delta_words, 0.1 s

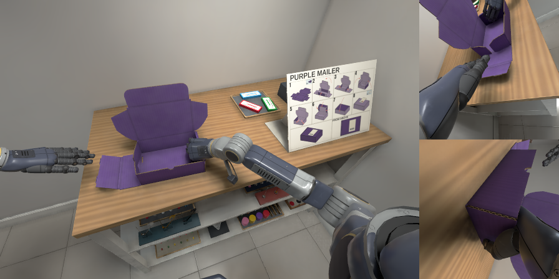R -40 548 472, -6 64 77, -98 12 -18, 5, tips 13 39 122, 21 59 125, 4 59 124, -12 58 121, -28 59 110. L -450 479 292, 1 100 -1, -76 0 -65, 28, tips 56 -104 75, 27 -141 100, 4 -153 102, -18 -145 98, -40 -123 86. Base. Head -13 46. Camera 571, 0 72 69, 100 0 0

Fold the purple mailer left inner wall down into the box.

R right 1 down 9 away 3 tipaway 1 close 5t504516493i499492496m500498499r500498499l500501500 L left 13 down 33 near 11 tipnear 1 ccw 6 tipleft 2 close 1t500500500i500497496r500500500l500499498 B500500500
